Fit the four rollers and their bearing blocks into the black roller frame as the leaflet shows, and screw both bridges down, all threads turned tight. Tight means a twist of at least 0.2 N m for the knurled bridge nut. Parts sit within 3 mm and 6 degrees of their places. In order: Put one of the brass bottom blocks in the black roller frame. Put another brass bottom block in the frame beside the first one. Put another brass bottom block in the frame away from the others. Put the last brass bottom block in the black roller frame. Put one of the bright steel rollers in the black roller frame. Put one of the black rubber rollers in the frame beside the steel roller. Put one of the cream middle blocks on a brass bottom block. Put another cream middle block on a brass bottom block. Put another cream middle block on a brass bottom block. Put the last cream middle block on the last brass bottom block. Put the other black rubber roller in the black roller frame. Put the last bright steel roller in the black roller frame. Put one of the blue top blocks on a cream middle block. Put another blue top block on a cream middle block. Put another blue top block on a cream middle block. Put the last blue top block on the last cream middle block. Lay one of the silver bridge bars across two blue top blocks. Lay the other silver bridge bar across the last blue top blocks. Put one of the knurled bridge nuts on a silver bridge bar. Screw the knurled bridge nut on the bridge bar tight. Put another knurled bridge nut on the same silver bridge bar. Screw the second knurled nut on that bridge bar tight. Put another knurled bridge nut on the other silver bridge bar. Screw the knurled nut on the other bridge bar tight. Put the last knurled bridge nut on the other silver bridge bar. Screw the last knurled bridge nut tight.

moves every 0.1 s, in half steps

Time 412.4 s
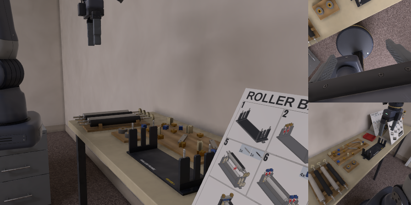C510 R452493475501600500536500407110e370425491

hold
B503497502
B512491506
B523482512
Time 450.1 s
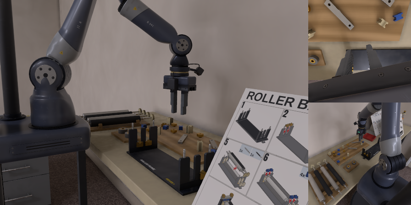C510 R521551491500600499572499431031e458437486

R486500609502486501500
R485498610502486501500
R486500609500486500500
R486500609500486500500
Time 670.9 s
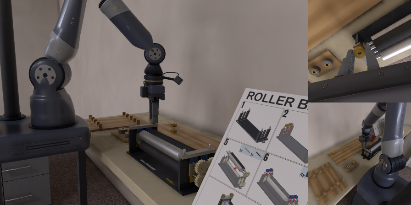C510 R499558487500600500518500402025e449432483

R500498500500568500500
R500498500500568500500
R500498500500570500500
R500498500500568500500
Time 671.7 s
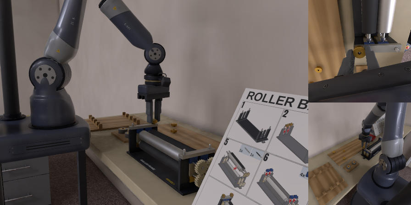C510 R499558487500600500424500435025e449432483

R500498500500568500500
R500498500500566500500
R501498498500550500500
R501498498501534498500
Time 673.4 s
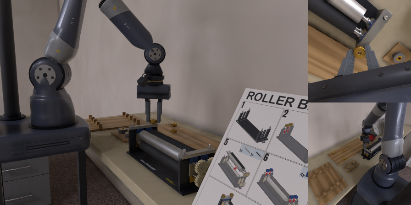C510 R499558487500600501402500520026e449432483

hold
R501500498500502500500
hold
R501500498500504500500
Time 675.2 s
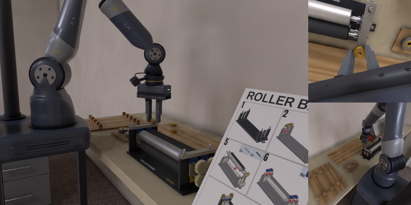C510 R499558486500600500414500551025e449432483

R500498500500512500500
R500498500500522500500
R500498500500528500500
R500498500500526500500
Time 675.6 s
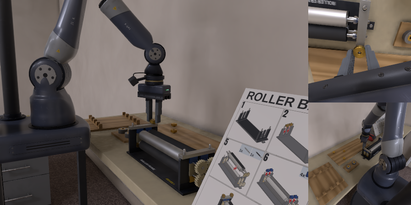C510 R499558487500600500423500563026e449432483

R500498500500518500500
hold
R499498498
hold
R499498498500502500500
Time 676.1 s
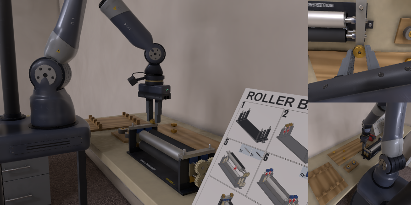C510 R499558487500600500426500567026e449432483

R499498498500512500500
R499498498500522500500
R498498499500526500500
R500498500500526500500
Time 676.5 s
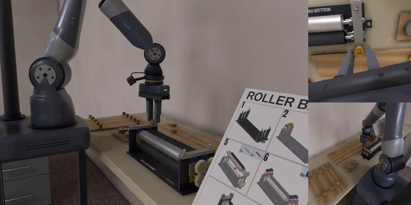C510 R499558486500600500435500576026e449432483

R500498500500516500500
hold
hold
R500498500500510500500
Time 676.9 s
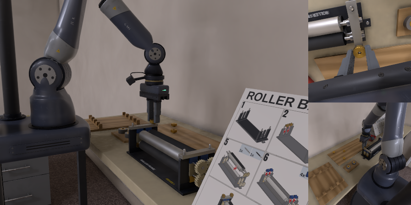C510 R499558487500600501441499581026e449432483

R500498500500516500500
R498498499500512500500
hold
hold
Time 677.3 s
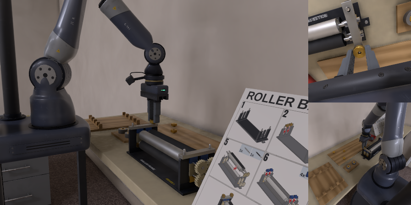C510 R499558487500600500448500585026e449432483

R498498499500504500500
R498498499500508500500
hold
hold
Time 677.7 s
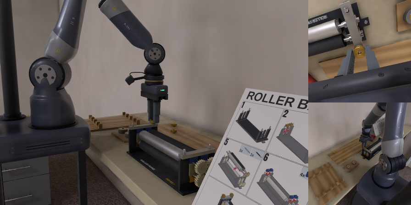C510 R499558487500600500451500587026e449432483

R500498500499506502500
R500498500499510502500
hold
hold
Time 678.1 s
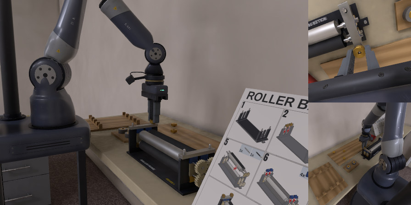C510 R499558487499600500454500589025e449432483

R498498499501506498500
R498498499501510498500
hold
hold
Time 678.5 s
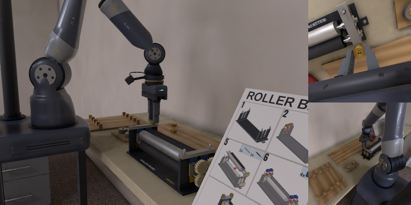C510 R499558487500600500457500590025e449432483

R500498500500506500500
R500498500500510500500
hold
hold
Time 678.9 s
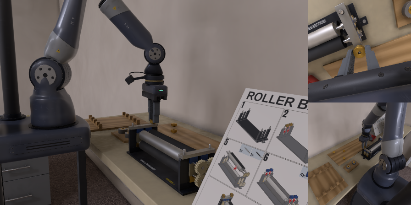C510 R499558487500600500461500592026e449432483

R498498499500502500510
hold
hold
hold
hold
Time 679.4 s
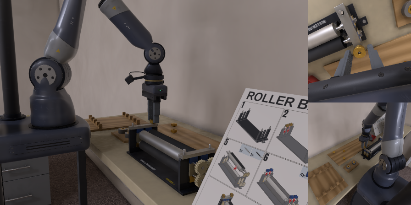C510 R499558487500600500461500592036e449432483

hold
R504480507500496500505
R508464515500488500500
R514468529500466500500
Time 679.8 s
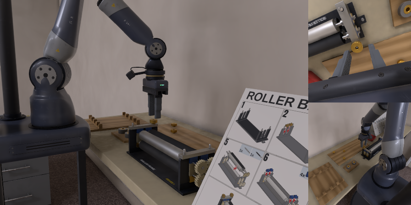C510 R500553489500600500454500589041e446431484

R520482544500446500500
R521492546499438502500
R522494544502436501500
R520496544502436501500
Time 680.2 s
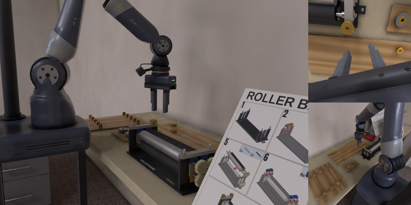C510 R505551498500600500422500563041e448432487

R519498541500438500500
R519500539500438500500
R517500539502438501500
R517500539502438501500
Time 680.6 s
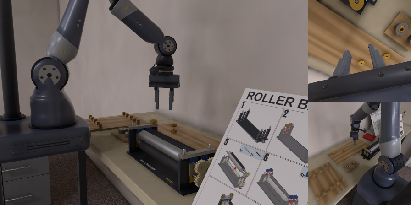C510 R509551507499600499402500520041e451434491

R517502539502436501500
R518504537500436500500
R516504536501436498500
R518504537502436499500
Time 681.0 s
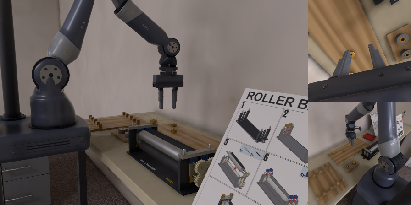C510 R513552517500600499406500465041e455436496

R518506537502436501500
R516510536500436500500
R516512538500436500500
R516516536502438501500
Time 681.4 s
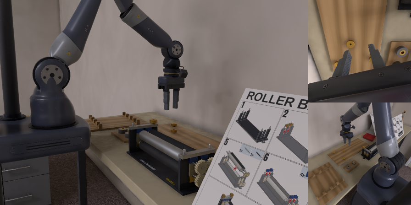C510 R517555525500600499434499425041e459439500

R517520534502436501500
R515526532500436500500
R512534529500438500500
R509544519502438501500
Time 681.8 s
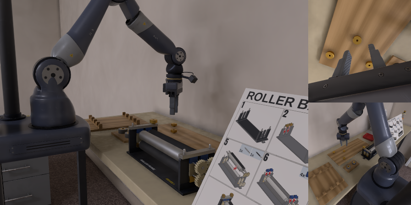C510 R520561532500600499477499403041e465444505

R505548512502440501500
R501542504500460500500
R499532502501482498500
R498518499
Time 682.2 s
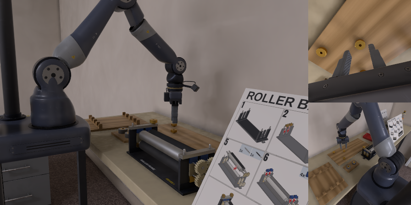C510 R521570534500600500502500400041e470449508

R499504498500498500500
hold
hold
hold
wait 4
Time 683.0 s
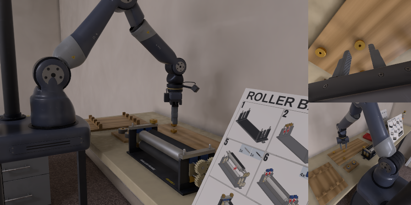C510 R521570534500600499502499400041e470450508

R497512497
R495528496
R497534497502500499500
R498532499
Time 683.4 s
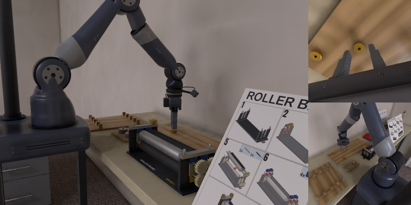C510 R520576533500600500502500400041e472452509

R498526499
R500518500
hold
hold
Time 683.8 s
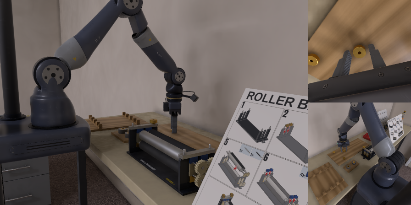C510 R520580533500600500502500400041e474455510

R499498498500500500475
hold
hold
hold
